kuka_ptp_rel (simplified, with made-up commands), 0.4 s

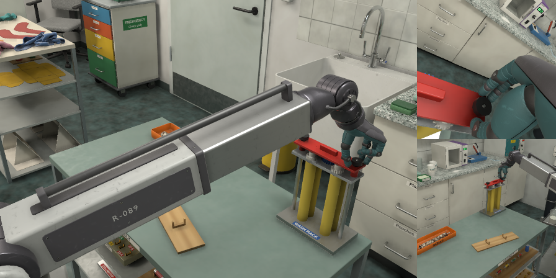R joints -6 101 226 -6 -64 9, 851 77 272, 0 -1 -100, 100 -5 0, 33, tips 15 24 122, 24 72 123, 6 72 123, -8 31 78, -18 32 70. Torso joints 686. Base. Camera 147 -568 818, 37 79 -49, 91 -41 2

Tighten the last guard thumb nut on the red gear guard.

PTP_REL {A1 3.52, A2 -0.29, A3 11.5, A4 17.16, A5 -1.99, A6 -28.05}
GRIP(33.1)
